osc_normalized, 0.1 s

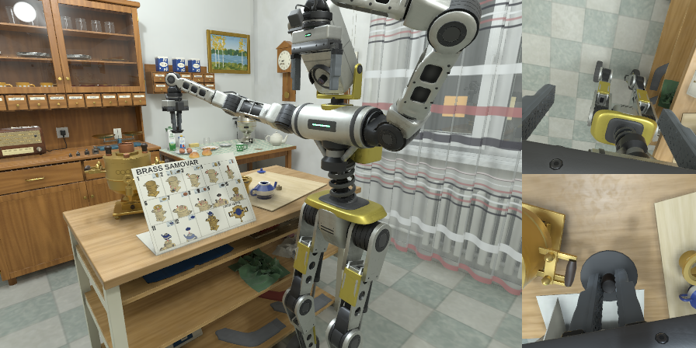R 310 -696 354, 1 0 -100, -98 -20 -1, 15. L 303 147 530, 0 0 -100, 0 -100 0, 110. Base. Camera 858 676 524, -58 -77 -27, -80 60 -1

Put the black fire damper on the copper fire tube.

[0.000, 0.000, 0.000, 0.000, 0.000, 0.000, 1.00, 0.000, 0.000, 0.000, 0.000, 0.000, 0.000, -1.00, 0.148, 0.000, 0.005]
